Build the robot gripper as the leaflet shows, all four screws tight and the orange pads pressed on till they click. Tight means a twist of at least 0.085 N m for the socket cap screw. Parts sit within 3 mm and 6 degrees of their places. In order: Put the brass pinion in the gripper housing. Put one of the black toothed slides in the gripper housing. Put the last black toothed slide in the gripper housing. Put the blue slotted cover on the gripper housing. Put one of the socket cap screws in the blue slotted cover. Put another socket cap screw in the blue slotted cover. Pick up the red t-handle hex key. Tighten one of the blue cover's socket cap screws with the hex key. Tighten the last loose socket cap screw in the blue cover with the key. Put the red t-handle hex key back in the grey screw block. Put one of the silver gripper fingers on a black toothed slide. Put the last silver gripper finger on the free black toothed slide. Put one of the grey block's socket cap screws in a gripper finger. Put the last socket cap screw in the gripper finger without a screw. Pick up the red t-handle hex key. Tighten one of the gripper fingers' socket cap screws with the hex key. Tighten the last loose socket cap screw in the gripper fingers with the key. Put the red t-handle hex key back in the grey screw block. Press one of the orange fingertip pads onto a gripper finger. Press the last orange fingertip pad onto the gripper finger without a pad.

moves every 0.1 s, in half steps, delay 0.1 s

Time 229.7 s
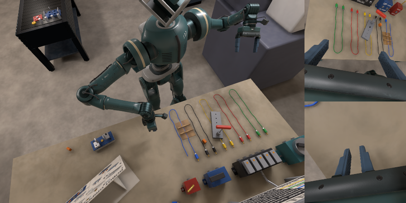C560 R492737337513599493516491402020e411673355 L624680426495568426404477485110e615699515

R614510505500544492500
R615510507500544492504
R614508505500544492500
R615510507501546494500
R613510507501546494500
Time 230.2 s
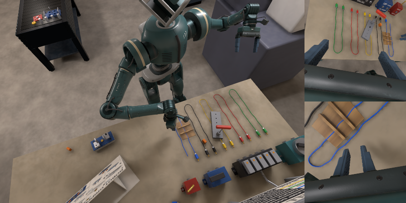C560 R522740339516598488476492403024e438687341 L624680426495568426404477485110e615699515

R615510507498544492500
R614510505498544492500
R613510507500544492503
R613508507500544492500
R613508505500544492497
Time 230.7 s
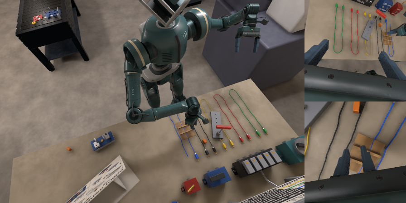C560 R552743341515597482439495421026e469697340 L624680426495568426404477485110e615699515

R613510505499544494500
R608510504499542494500
R598508505498538492500
R577506504500530492500
R552504502501522494500
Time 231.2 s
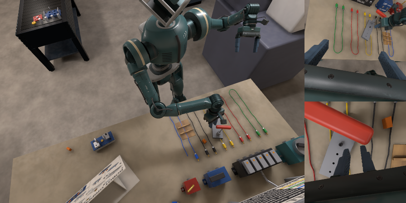C560 R580745343512597477414498450023e499698349 L624680426495568426404477485110e615699515

R527502500
hold
hold
hold
hold
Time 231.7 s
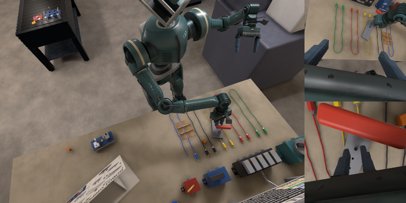C560 R587745343512596476409501458023e505697352 L624680426495568426404477485110e615699515

R501516496
R502530493500502500500
R502536493
R503528497
R500514500
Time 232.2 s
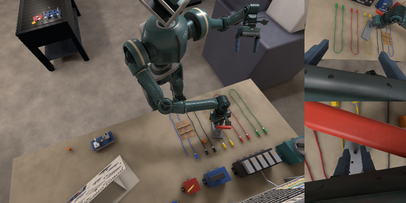C560 R587750342512596476409501459023e506698353 L624680426495568426404477485110e615699515

R500504500
hold
R500500500500500500477
R500500500
R500500500
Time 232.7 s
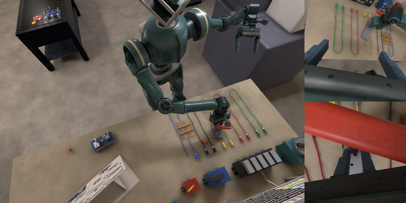C560 R587752342512596476409501459022e506699354 L624680426495568426404477485110e615699515

hold
hold
hold
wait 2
R500474500
R498446500
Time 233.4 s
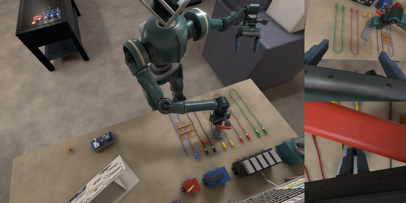C560 R588752342512596476409501459009e506699354 L624680426495568426404477485110e615699515

R485420506497504505500
R466408514496508507500
R444406522493512512500e484458469
R423412529492518516500e478442462
R411418532492520518500e475424459
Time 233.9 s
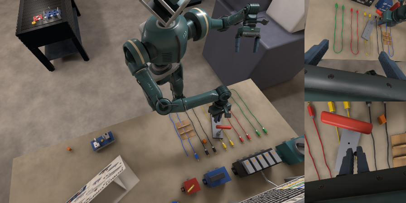C560 R579731345505596471407494465009e504692349 L624680426495568426404477485110e615699515

R408422529492520518500e474414461
R402428520494520516500e462412462
R396436511495520514500e450414465
R390450496496520509500e427416464
R385464483499518504500e408418469 Le500500500
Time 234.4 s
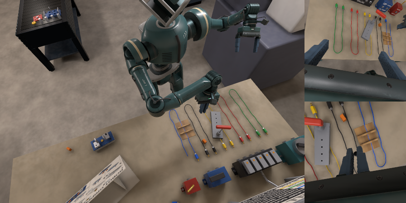C560 R554712350487593465404480482009e495671338 L624680426495567426404477485110e615699515

R386478471502516501500e391424475
R387490460503514497500e375430486
R390496453505512495500e367452496
R389500451504512493500e359482504
R391502451504512493500
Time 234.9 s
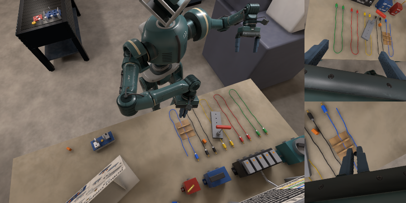C560 R525708341485594468402482494009e465653333 L624680426495567426404477485110e615699515

R393502450504510493500
R393502452504510493500
R391502451502510493500
R391502451502510493500
R393502450504512493500
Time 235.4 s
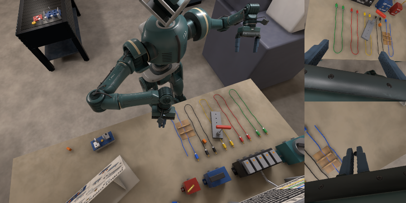C560 R497708327489596473401490503009e430657341 L624680426495567426404477485110e615699515

R393502450504512493500
R393502450502510493500
R393500450502510493500
R393500450502512493500
R393502450502512493500
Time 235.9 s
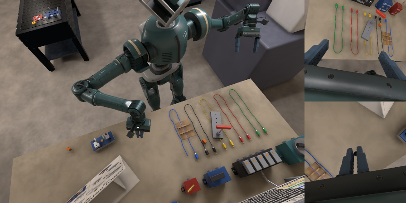C560 R469709314494597477401496512009e407662358 L624680426495567426404477485110e615699515

R391504451502510493500
R391508457502510493500
R390512463503514495500
R389522474501516496500e478514543 Le500502500
R388532482500516498500e478516545
